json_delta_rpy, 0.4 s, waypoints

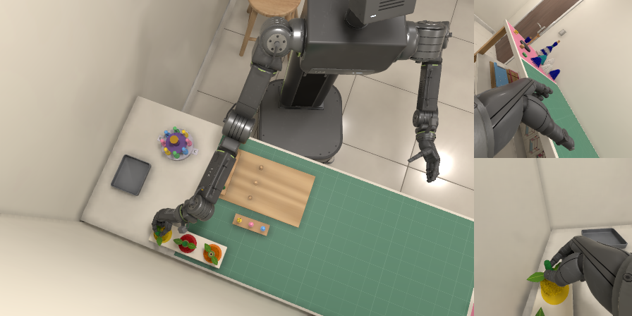R 634 -572 90, 67 -34 -66, -47 -88 -3, 1, tips 13 31 104, 13 51 105, 6 37 54, -8 35 48, -18 34 44. L 382 333 77, 77 -64 10, -64 -76 8, 81, tips 13 10 103, 18 -89 104, 3 -89 105, -11 -90 102, -24 -88 86. Base. Camera 647 -285 1384, -21 -2 -98, -4 100 -2

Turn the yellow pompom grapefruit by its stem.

{"right": {"position": {"x": -1.6, "y": -0.9, "z": -1.6}, "rotation": {"roll": 0.1, "pitch": -0.4, "yaw": 18.3}, "grip": 0.00, "thumb": {"thumb_x": 0.3, "thumb_y": 6.6, "thumb_z": -2.0}, "index": {"index_x": 1.0, "index_y": -6.7, "index_z": -2.1}, "middle": {"middle_x": 0.0, "middle_y": 0.0, "middle_z": -0.1}, "ring": {"ring_x": -0.1, "ring_y": -0.7, "ring_z": 0.7}, "little": {"little_x": 0.4, "little_y": 0.1, "little_z": 0.7}}, "left": {"position": {"x": -0.3, "y": -0.1, "z": 0.2}}}
